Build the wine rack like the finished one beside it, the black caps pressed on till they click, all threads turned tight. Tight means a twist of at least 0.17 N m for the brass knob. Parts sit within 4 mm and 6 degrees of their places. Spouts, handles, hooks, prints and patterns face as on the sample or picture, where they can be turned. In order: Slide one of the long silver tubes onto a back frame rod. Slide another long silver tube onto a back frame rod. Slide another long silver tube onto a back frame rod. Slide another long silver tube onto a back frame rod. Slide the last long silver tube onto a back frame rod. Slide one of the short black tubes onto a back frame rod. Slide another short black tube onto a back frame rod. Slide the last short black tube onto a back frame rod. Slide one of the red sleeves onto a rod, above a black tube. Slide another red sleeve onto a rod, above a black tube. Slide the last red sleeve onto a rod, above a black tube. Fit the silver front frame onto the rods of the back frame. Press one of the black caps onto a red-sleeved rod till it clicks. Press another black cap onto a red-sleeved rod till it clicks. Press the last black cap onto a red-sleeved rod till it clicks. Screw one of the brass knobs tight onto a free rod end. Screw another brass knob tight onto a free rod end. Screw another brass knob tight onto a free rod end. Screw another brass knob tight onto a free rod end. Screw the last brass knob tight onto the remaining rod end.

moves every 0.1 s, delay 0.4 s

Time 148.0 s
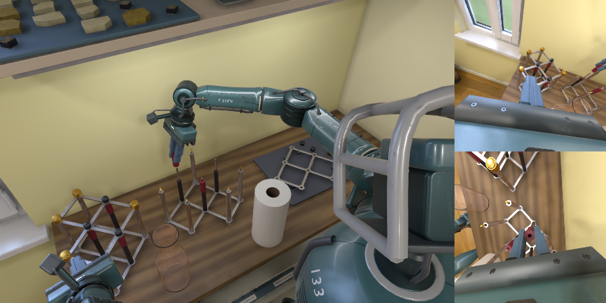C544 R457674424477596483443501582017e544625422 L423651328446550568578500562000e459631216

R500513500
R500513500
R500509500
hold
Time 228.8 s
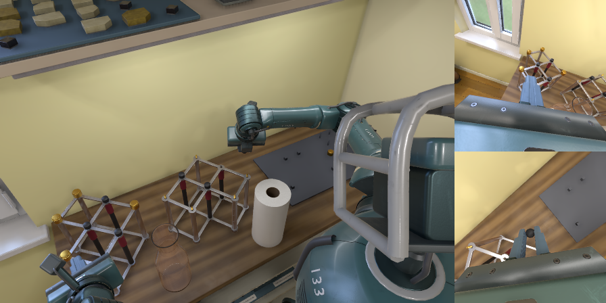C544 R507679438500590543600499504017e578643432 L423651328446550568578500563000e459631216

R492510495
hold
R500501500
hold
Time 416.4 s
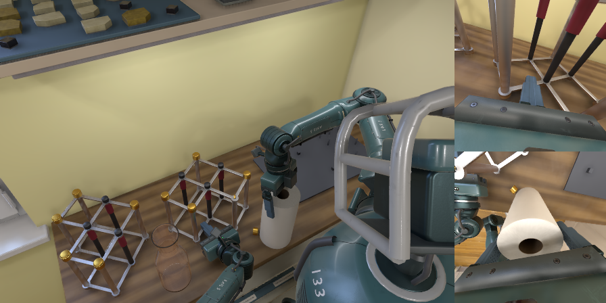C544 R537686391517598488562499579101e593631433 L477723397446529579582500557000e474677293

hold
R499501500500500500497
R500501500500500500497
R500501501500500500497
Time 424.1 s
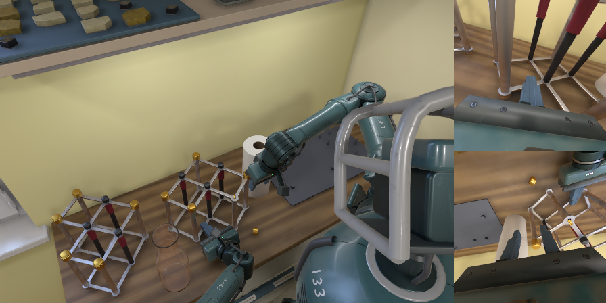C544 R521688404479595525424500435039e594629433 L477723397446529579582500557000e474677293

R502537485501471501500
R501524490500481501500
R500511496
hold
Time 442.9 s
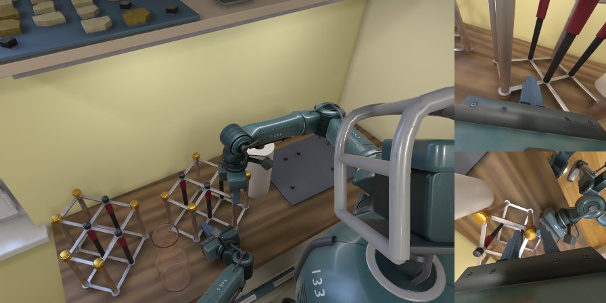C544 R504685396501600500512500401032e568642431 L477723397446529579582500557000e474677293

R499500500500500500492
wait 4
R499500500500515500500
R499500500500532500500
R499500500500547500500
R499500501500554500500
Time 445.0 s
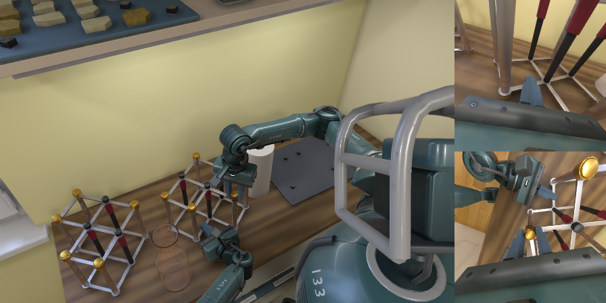C544 R503685396501600500416501554023e567645430 L477723397446529579582500557000e474677293

R500500501500558500500
R500500501500558500500e501498501
R500500500500559500500e500490502
R500500500500559500500
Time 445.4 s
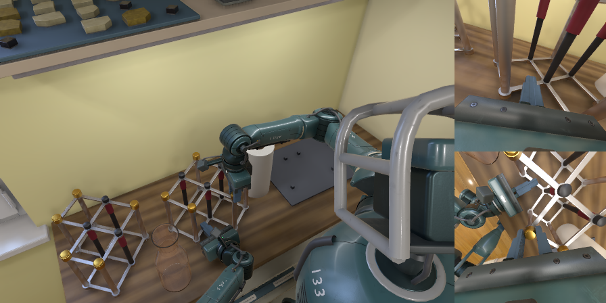C544 R503685396501600500484500599023e567646430 L477723397446529579582500557000e474677293

R500500500499559499500
R500500500499559499500
R500500500500558500500
R500500500500558500500e500500500
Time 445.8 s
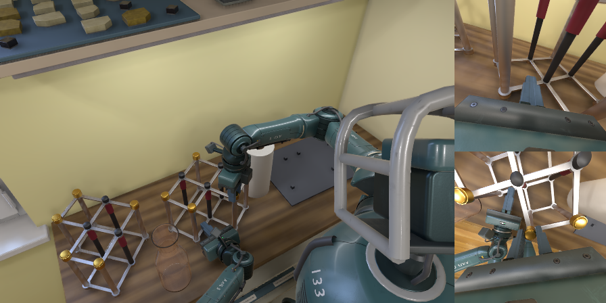C544 R503685396501600501562499578023e568644430 L477723397446529579582500557000e474677293

R500500500500559500500
R500500500500558500500
R499500500500551500500
R499500500499541500500
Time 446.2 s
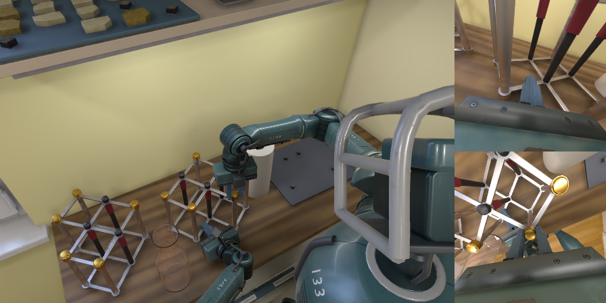C544 R504685397501600500600499507023e568646430 L477723397446529579582500557000e474677293

R499499500499525500500
hold
hold
hold
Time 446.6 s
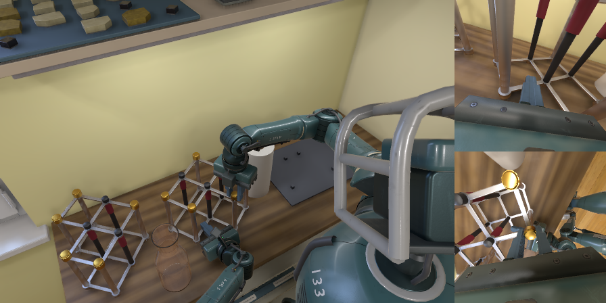C544 R504685396501600500579499439023e567647430 L477723397446529579582500557000e474677293

R499499500500500500513
hold
hold
hold
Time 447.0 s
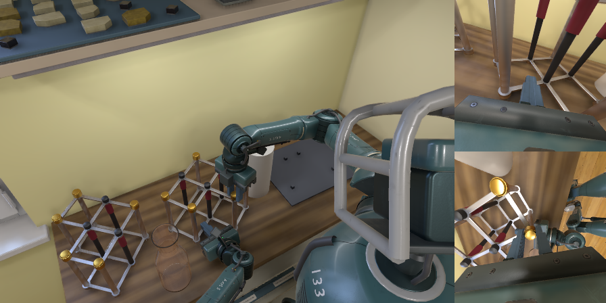C544 R504685396501600500574499432023e567647430 L477723397446529579582500557000e474677293

R500502501500493499500
R500501501500480499500
R500501501500465500500
R499501501500452500500
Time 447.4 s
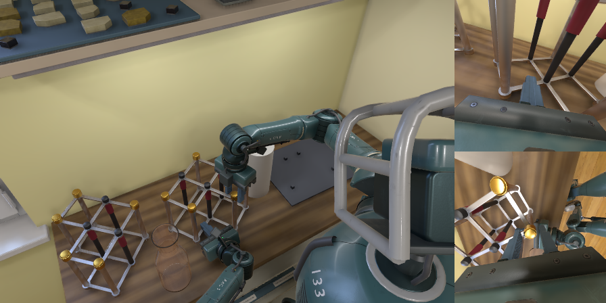C544 R503685396501600500573500432036e567647429 L477723397446529579582500557000e474677293

R499501501500444500500
R499500500499441500500
R500500500499442500500
R500501501500442500500
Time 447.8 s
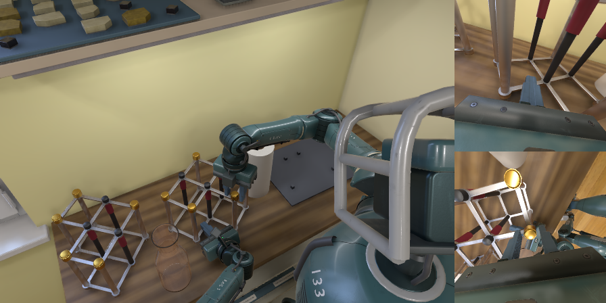C544 R504685396501600500596499471036e567646430 L477723397446529579582500557000e474677293

R499501501500441500500
R499501500500441500500
R499501500500441500500e500494501
R500501500500442500500
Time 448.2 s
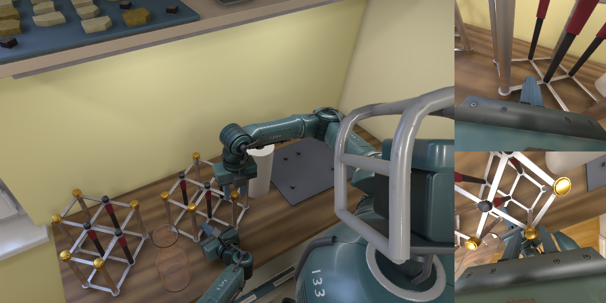C544 R504685396501600500586499551036e567645430 L477723397446529579582500557000e474677293

R500500501500442500500
R500501501499442500500
R499500501499442500500
R499500501500441500500
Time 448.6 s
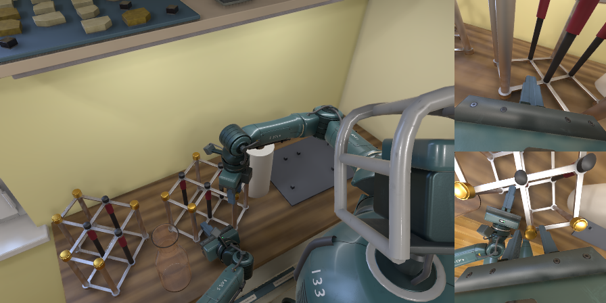C544 R504685396501600500519499598036e567643430 L477723397445529579582500557000e474677293

R499501501500441500500
R499501500500441500500
R499500501500441500500
R500500500500441500500
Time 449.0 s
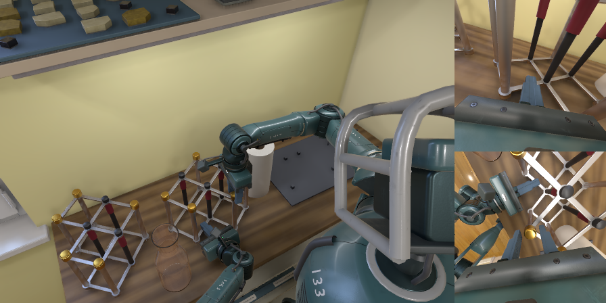C544 R504685396501600500440501580036e568643430 L477723397446529579582500557000e474677293

R500501501500441500500
R500501501499441500500
R499501501500442500500
R499501500500442500500
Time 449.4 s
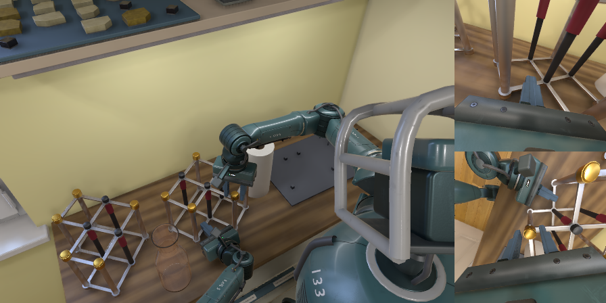C544 R503685396501600500400501510036e568642430 L477723397446529579582500557000e474677293

R499501500500442500500
R500500501500441500500
R500500501500447500500
R499501500500456500500e500494501
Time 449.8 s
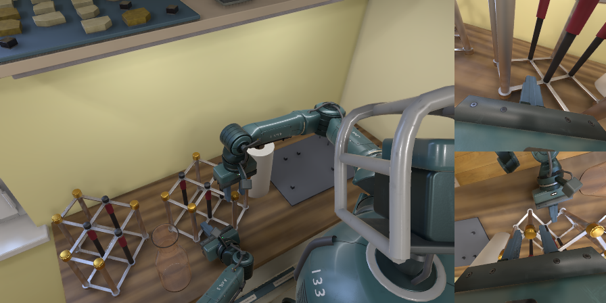C544 R504685396501600500426501433036e568641431 L477723397446529579582500557000e474677293

R499501500500470499500
hold
R499500501500497500500
hold
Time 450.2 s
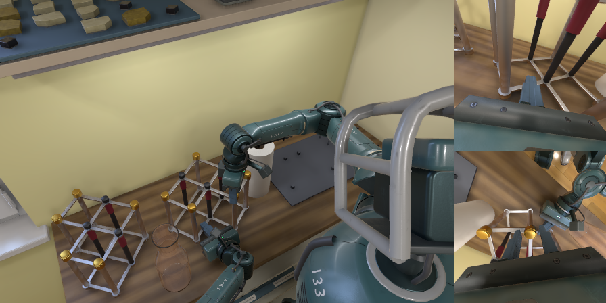C544 R504685396501600500491500400036e568640431 L477723397446529579582500557000e474677293

R500501501500500500500
hold
R500501501500500500482
hold
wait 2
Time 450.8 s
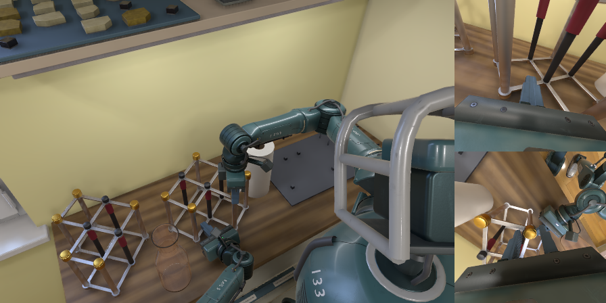C544 R504685396501600500504500400036e568640431 L477723397446529579582500557000e474677293

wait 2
R499501501500507500492
R499501501500520500500
R499501501500535500500
R499501501500548500500
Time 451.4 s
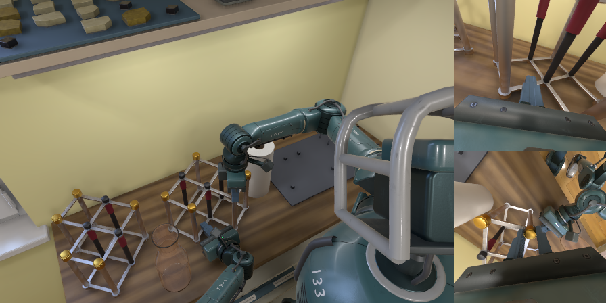C544 R504685396501600500504500400023e568640431 L477723397446529579582500557000e474677293

R499501501500555500500
R499501501500558500500
R499501501500559500500
R499501501500559500500
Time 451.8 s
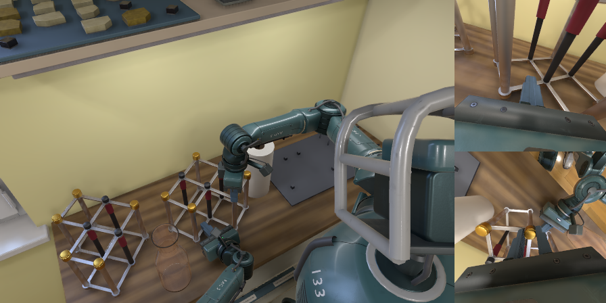C544 R504685396501600500469501405023e568640431 L477723397446529579582500557000e474677293

R499501500499559500500
R499501500499559500504
R499501500500559500500
R500501501500558500500
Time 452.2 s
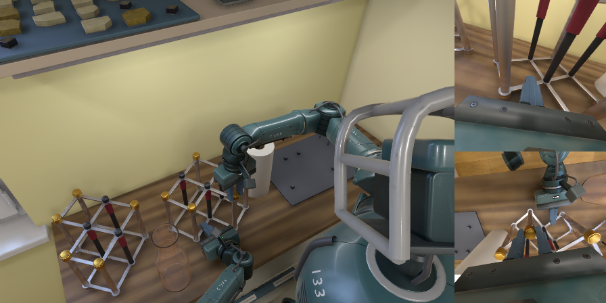C544 R504685396501600500414501448023e568641431 L477723397446529579582500557000e474677293

R499501501500558500500e500499500
R499500501500559500500
R499500500500559500500
R499500500500558500500
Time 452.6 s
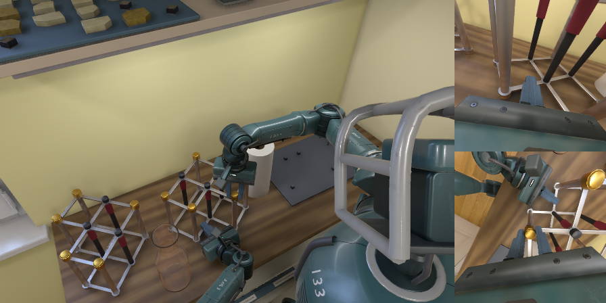C544 R504685396501600500408501539023e568643430 L477723397446529579582500557000e474677293

R499500501500558500500
R499500501500559500500
R499500501500559500500
R499500501500559500500
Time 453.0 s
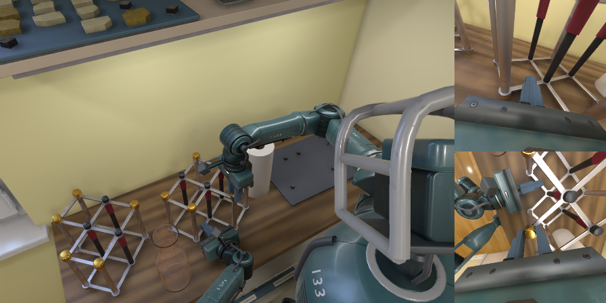C544 R504685396501600500467500594023e568643430 L477723397446529579582500557000e474677293

R499500501500559500500
R499500501500559500500e500500500
R499500501500559500500
R499500501500559500500
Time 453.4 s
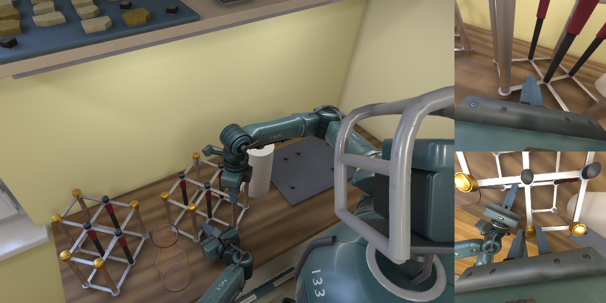C544 R504685396501600500548499588023e568645430 L477723397446529579582500557000e474677293

R499500501500559500500
R500500501500558500500
R500500501500553500500
R500500501500544500500
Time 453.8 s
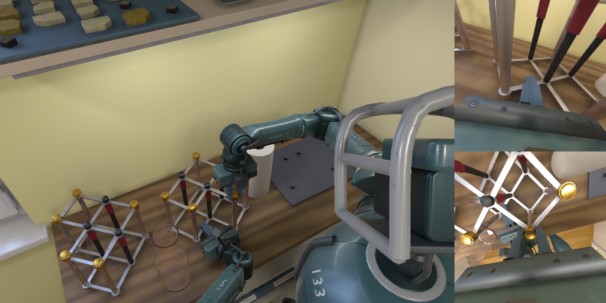C544 R504685396501600500597499523023e567645430 L477723397446529579582500557000e474677293

R500500501500530500500
R500500501500514500500
hold
hold
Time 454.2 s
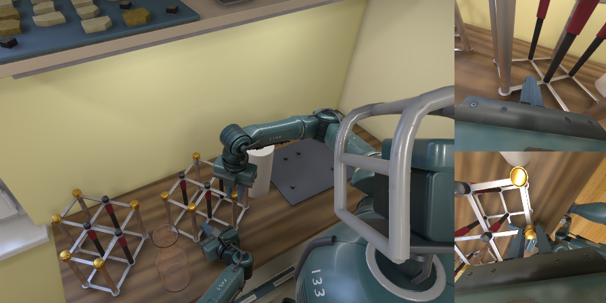C544 R504685396501600500585499448023e567647429 L477723397446529579582500557000e474677293

R500500501500500500513
hold
hold
hold
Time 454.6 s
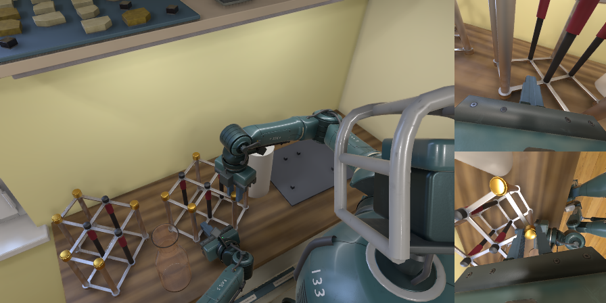C544 R504685396501600500574499432023e567647429 L477723397446529579582500557000e474677293

R499501500500498500500
R499501500500487500500
R499501500500473500500
R499501501499458499500
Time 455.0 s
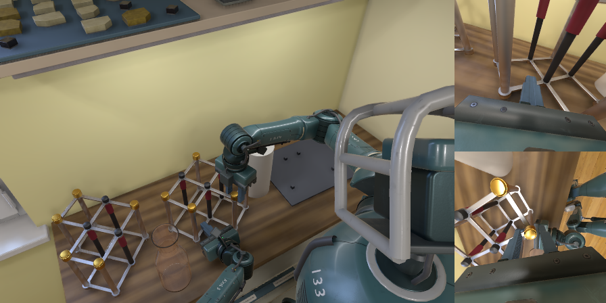C544 R504685397501600500573500432036e568647429 L477723397446529579582500557000e474677293

R500501501500447499500e501493502
R499500500500442500500
R499500500500441501500
R499501501499441500500
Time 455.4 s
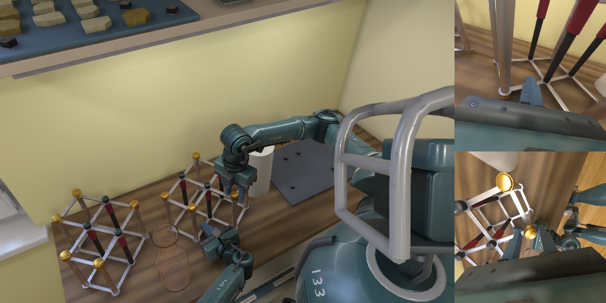C544 R504685396501600500588499453036e567647429 L477723397446529579582500557000e474677293

R500501501500441500500
R500500500500442500500
R499500500500442500500
R499501501500442500500
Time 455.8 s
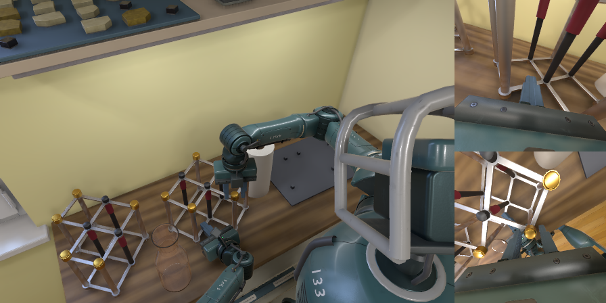C544 R504685396501600500595499533036e568644430 L477723397446529579582500557000e474677293

R499501501500441500500
R500501501500441500500
R499501500500442500500
R499501500500442500500
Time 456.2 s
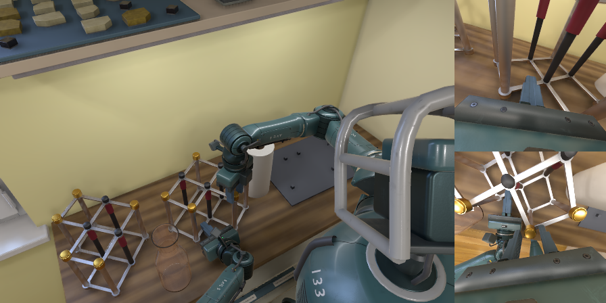C544 R504685396501600500540499592036e568644430 L477723397446529579582500557000e474677293

R499500501500441500500
R500500501499441500500
R500501501499442500500
R500501501500442500500
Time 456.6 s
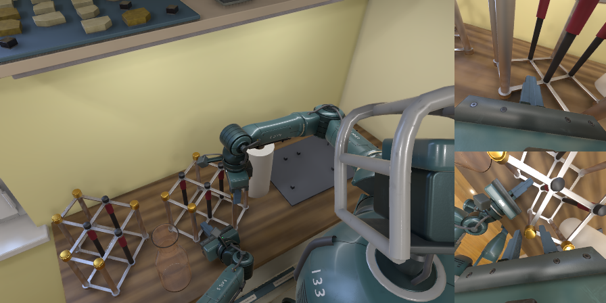C544 R504685396501600500459500591036e568643430 L477723397446529579582500557000e474677293

R499500501500441500500
R499500501500441500500
R499501500500441500500e500495501
R500501500500441500500
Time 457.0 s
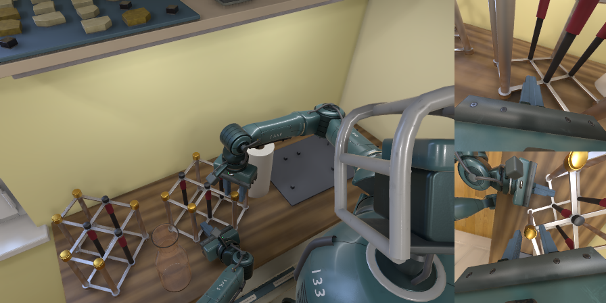C544 R504685396501600500405501530036e568642430 L477723397446529579582500557000e474677293

R500501500500442500500
R500501501500442500500
R499501501500443500500
R499500501500451500500
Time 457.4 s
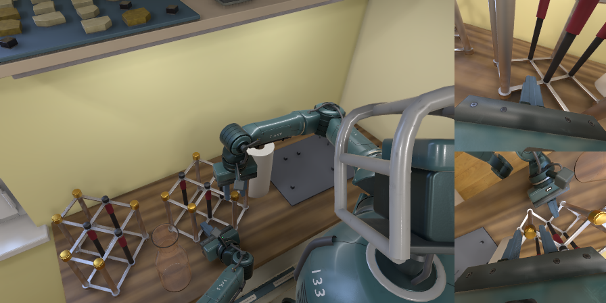C544 R504685396501600500414501449036e568641431 L477723397446529579582500557000e474677293

R499500501500463500500
R500501501500479500500
hold
R499501500500499499500
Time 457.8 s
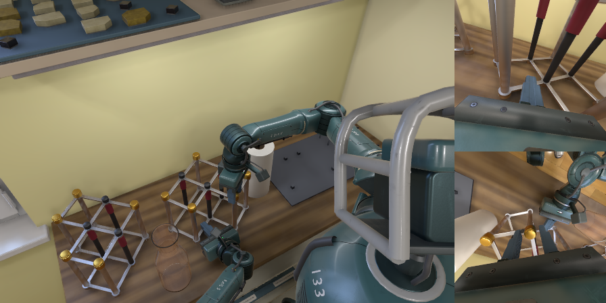C544 R504685396501600500478500402036e568640431 L477723397446529579582500557000e474677293

hold
R499501500500500500500
R500501501
hold
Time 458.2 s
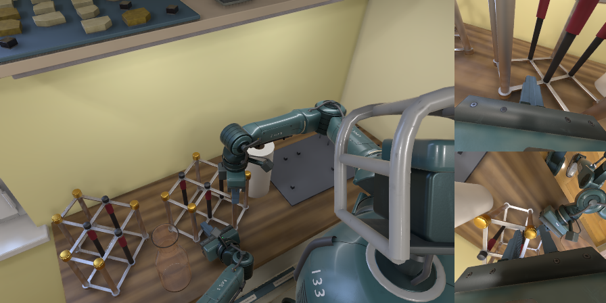C544 R504685397501600500504500400036e568640431 L477723397446529579582500557000e474677293

R499500501500500500482
hold
hold
R500501500
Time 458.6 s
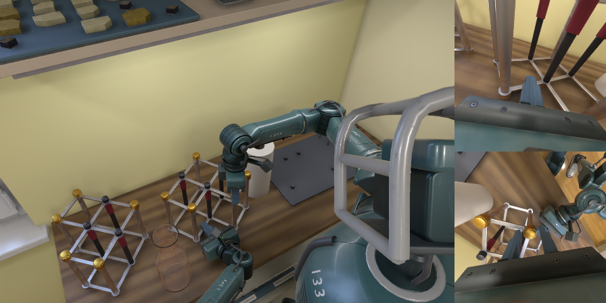C544 R504685396501600500504500400036e568640431 L477723397446529579582500557000e474677293

hold
hold
R500501501500502499493
R500501501500513499500
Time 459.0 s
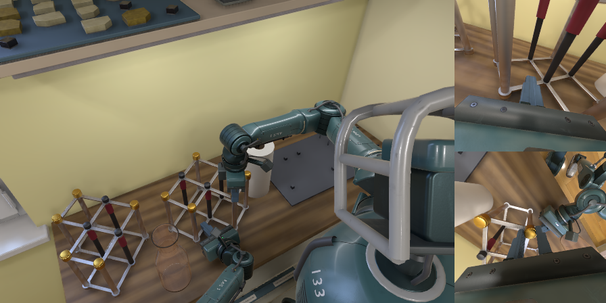C544 R503685396501600500504500400023e568640431 L477723397446529579582500557000e474677293

R500501501500527500504
R500501501500542500500
R500501500500553500500
R500501500500558500500
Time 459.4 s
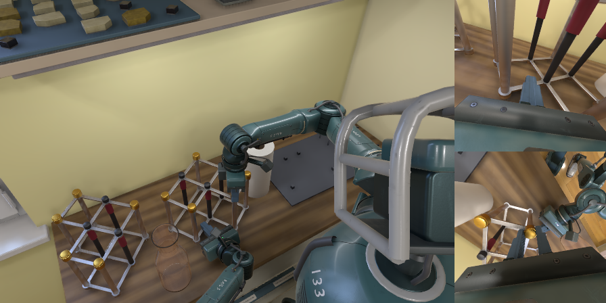C544 R503685396501600500501500400023e568640431 L477723397446529579582500557000e474677293

R500501500499559500500e501500500
R500501500499558500500
R500501500499558500500
R500501500500558500500
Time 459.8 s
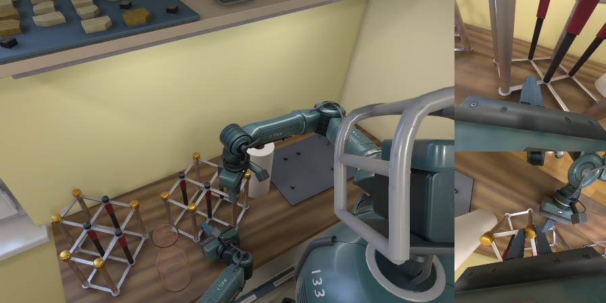C544 R504685396501600500442501419023e568641431 L477723397446529579582500557000e474677293

R500501500500559500500
R499501500500559500500
R499501500499559500500e500500500
R499501500500558500500
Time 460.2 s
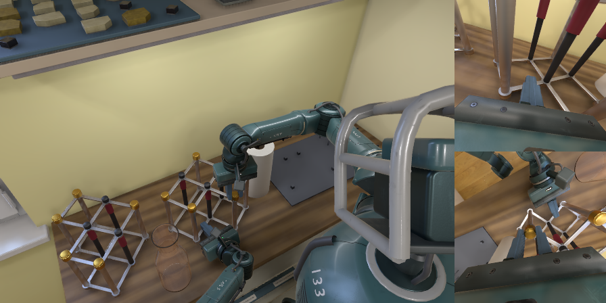C544 R504685396501600500401501488023e568642430 L477723397446529579582500557000e474677293

R499501500500559500500
R499501500500559500500
R499501500500559500500
R499501500500558500500
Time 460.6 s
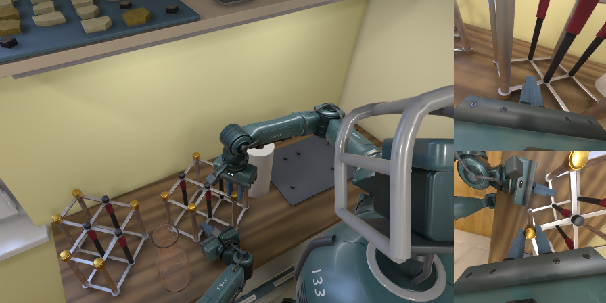C544 R504685396501600500418501558023e568642430 L477723397446529579582500557000e474677293

R499501500500558500500
R499501501500559500500
R499501501500559500500e500500500
R499500501500559500500
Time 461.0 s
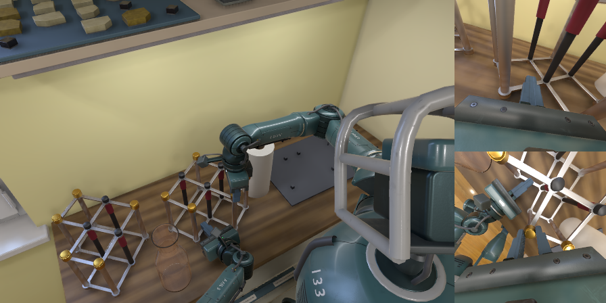C544 R504685396502600500499500600023e568644430 L477723397446529579582500557000e474677293

R499500501500559500500
R499500501500558500500
R499500501500558500500
R499500501500559500500
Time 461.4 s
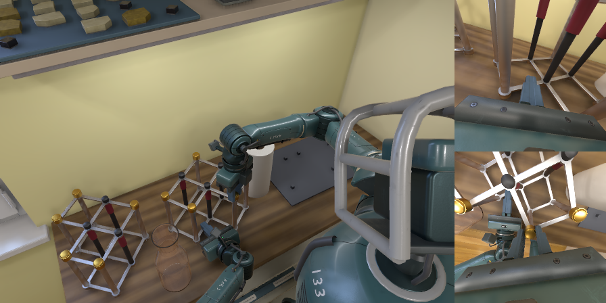C544 R504685396502600500573499568023e567644430 L477723397446529579582500557000e474677293

R499500501500557500500
R500500501500549500500
R500500501500538500500
R500500501500521500500
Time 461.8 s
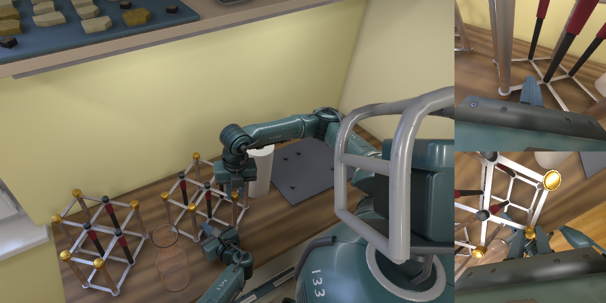C544 R504685396501600500600499492023e567646430 L477723397446529579582500557000e474677293

R500500501500508500500
hold
hold
R500500501500500500513
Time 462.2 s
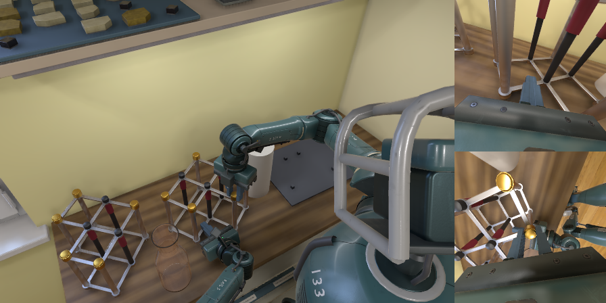C544 R504685396501600500576499435023e567647429 L477723397446529579582500557000e474677293

hold
hold
R499501500
R499501500500497500500
